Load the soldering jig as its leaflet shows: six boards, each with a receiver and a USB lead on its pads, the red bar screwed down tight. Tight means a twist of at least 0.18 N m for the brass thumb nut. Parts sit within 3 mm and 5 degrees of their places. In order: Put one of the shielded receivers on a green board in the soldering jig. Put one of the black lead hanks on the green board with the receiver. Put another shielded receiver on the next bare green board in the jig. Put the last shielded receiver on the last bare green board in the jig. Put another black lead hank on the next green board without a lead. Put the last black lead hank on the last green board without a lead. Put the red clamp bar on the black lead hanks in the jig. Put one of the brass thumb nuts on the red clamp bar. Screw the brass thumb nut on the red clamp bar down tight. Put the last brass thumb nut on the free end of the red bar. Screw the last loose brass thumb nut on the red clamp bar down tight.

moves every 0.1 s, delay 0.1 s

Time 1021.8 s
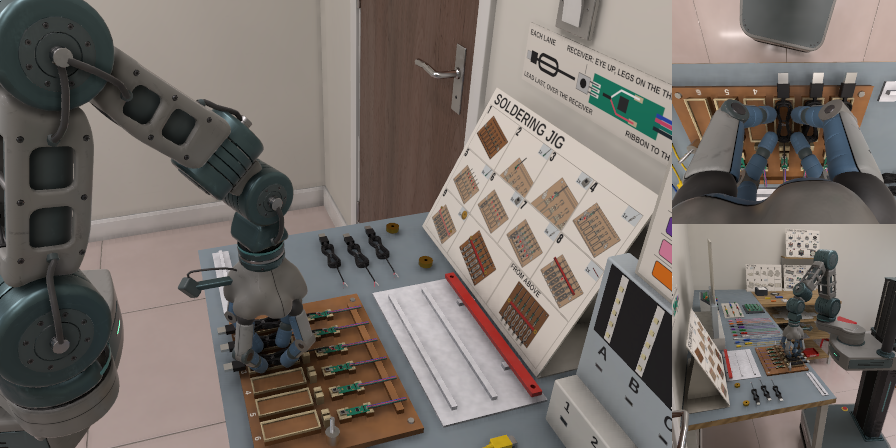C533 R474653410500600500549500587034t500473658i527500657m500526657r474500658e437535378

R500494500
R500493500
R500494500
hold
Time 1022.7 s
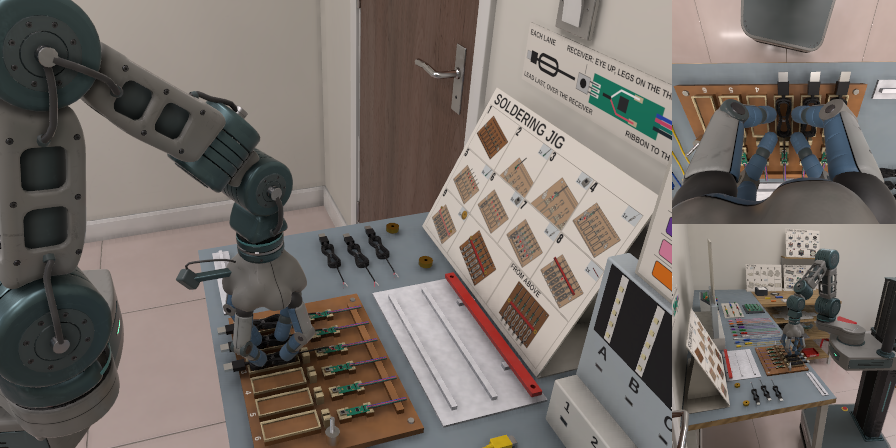C533 R474649410500600500549500587036t500472657i528500657m500527657r473500658e434534376

R507489526500518501500
R510495538500525501500
R513499546500530500500
R514500550500532500500
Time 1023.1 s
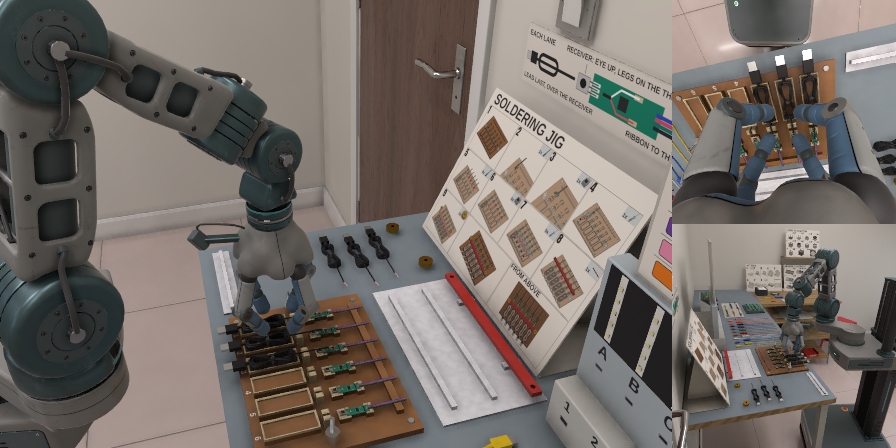C533 R477644421500600500568500573042t500469657i531500657m500530657r470500658e436534381

R514500551500532500500
R513500551500532499500
R513500552501533499500
R514500552501533499500e516513537
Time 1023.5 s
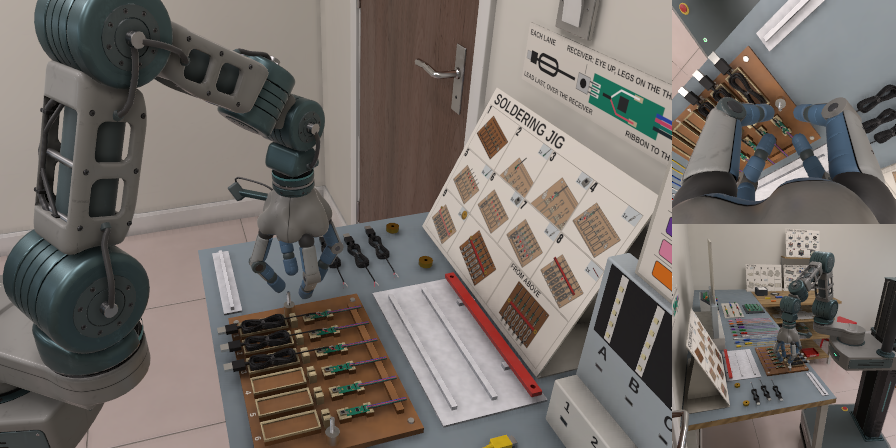C533 R483644442499600500594501534042t500469657i531500657m500530657r470500658e445537397

R514500551501532500500
R513500550501532500500
R513500549500531499500
R511503542500528499500
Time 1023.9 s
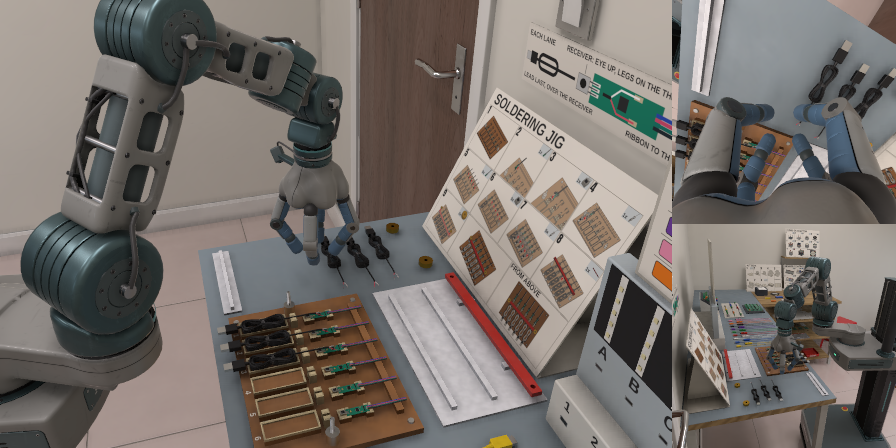C533 R489643464499600500599501486042t500469657i531500657m500530657r470500658e452542414

R509506533501523499500
R506513522501515499500
R504519514501507499500
R502519507
